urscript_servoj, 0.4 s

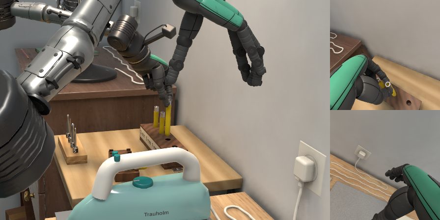R joints 107 36 -58 88 -116 100 -138, 596 -156 1141, 0 0 -100, 100 0 0, 96, tips 15 -12 123, 21 106 124, 4 106 125, -13 107 122, -28 104 102. L joints 125 55 -117 93 62 -71 110, 654 340 955, 30 -16 -94, -50 -86 -1, 2, tips 15 -33 124, 16 -57 125, 6 -43 69, -10 -42 61, -22 -40 55. Torso joints 190. Base. Camera 369 -829 1311, 22 93 -30, 97 -22 4
servoj([1.8635, 0.6237, -1.0117, 1.5313, -2.0217, 1.7515, -2.4001]) # right
rq_move(0) # right
set_thumb([0.015, -0.012, 0.123]) # right
set_index([0.021, 0.106, 0.124]) # right
set_middle([0.004, 0.106, 0.125]) # right
set_ring([-0.013, 0.107, 0.122]) # right
set_little([-0.028, 0.104, 0.102]) # right
servoj([2.1784, 0.9582, -2.0389, 1.6175, 1.0736, -1.2369, 1.9200]) # left
rq_move(250) # left
set_thumb([0.015, -0.033, 0.124]) # left
set_index([0.016, -0.057, 0.125]) # left
set_middle([0.006, -0.043, 0.069]) # left
set_ring([-0.010, -0.042, 0.061]) # left
set_little([-0.022, -0.040, 0.055]) # left
set_torso([0.190])
set_base([0.000, 0.000, 0.0000])

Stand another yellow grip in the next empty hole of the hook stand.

servoj([1.8646, 0.6231, -1.0115, 1.5306, -2.0216, 1.7523, -2.4005]) # right
servoj([2.1702, 0.9511, -2.0408, 1.5842, 1.0771, -1.2198, 1.9043]) # left
rq_move(254) # left
set_thumb([0.015, -0.039, 0.123]) # left
set_index([0.016, -0.053, 0.124]) # left
set_middle([0.006, -0.043, 0.068]) # left
set_ring([-0.010, -0.042, 0.060]) # left
set_little([-0.021, -0.040, 0.054]) # left
set_base([0.000, 0.000, -0.0005])
